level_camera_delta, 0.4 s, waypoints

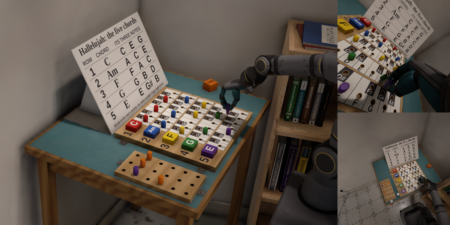R 263 839 1434, 0 100 0, -77 0 64, 9, tips 13 29 104, 20 50 105, 5 51 105. Base. Camera 918, 4 52 85, 100 -7 0

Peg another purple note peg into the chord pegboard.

R513520512501503499491t501509497i499495498m500495498 B500500500
